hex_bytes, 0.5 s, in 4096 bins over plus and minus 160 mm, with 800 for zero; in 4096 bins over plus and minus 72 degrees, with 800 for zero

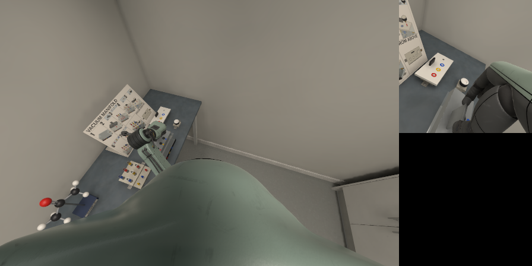R -257 698 405, -15 98 9, 35 -3 94, 19, tips 19 29 148, 21 81 150, 8 54 76, -14 51 67. Base. Camera 1749, 0 86 52, 100 0 0

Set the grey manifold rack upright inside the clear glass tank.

8AF7FE7C57EF64D7EBF6D800800800800800800800800800800800800800800800
